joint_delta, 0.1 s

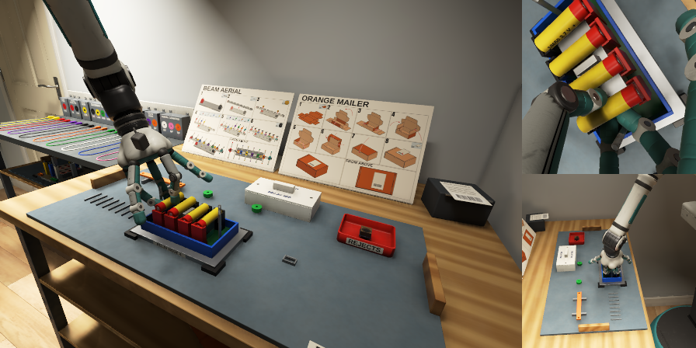R joints -16 48 98 -32 52 -38, 571 33 80, -8 -46 -88, 20 86 -47, 16, tips 0 -16 147, 89 -29 145, 9 13 146, -9 13 146, -98 -32 142. Torso joints 796. Base. Camera 166 -254 338, 90 21 -38, 25 -97 5

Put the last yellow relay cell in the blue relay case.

R500504499499498501485t500510495i500500500m500491496r499492497l498499498 B500500500
